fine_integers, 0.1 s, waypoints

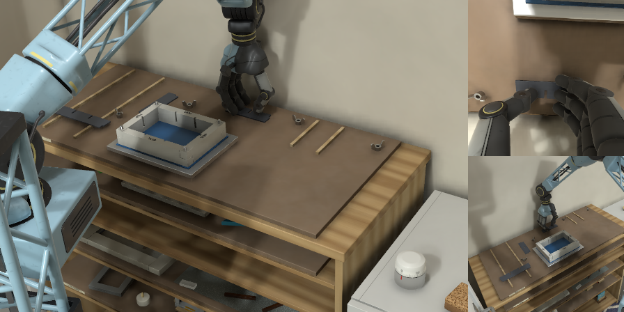R 832 -221 40, 0 -1 -100, 34 94 -1, 29, tips 0 -27 175, 30 25 178, 0 25 178, -30 25 178. Camera -851 -687 1010, 80 25 -54, 25 -97 -6
83250,-22103,3955,-5483,-30919,97,2911,0,-2746,17541,3034,2473,17790,0,2495,17808,-3034,2541,17785

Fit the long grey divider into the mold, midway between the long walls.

82768,-22425,3739,-5492,-30861,-27,2922,0,-2793,17568,3034,2467,17795,0,2566,17799,-3034,2615,17781
